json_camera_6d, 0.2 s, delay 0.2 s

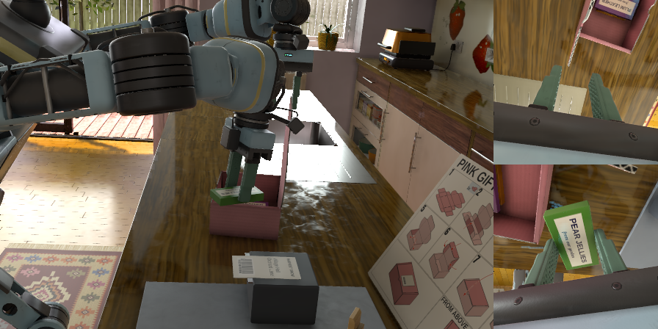R -16 45 985, -19 95 25, 44 31 -84, 47. L 84 -138 1222, -6 99 15, -100 -6 -4, 36. Base. Camera 1270, 7 -95 -32
{"right": {"position": [-0.016, 0.045, 0.985], "rotation": [0.879, 0.047, 0.475, 0.440, 0.309, -0.843], "gripper": 0.047}, "left": {"position": [0.084, -0.138, 1.222], "rotation": [0.036, 0.153, -0.988, -0.997, -0.056, -0.045], "gripper": 0.036}, "base": [0.000, 0.000, 0.000]}

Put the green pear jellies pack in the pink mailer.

{"right": {"position": [-0.006, 0.024, 1.048], "rotation": [0.970, 0.150, 0.189, 0.133, 0.325, -0.936], "gripper": 0.041}, "left": {"position": [0.084, -0.138, 1.222], "rotation": [0.036, 0.153, -0.988, -0.997, -0.055, -0.045], "gripper": 0.036}, "base": [0.000, 0.000, 0.000]}
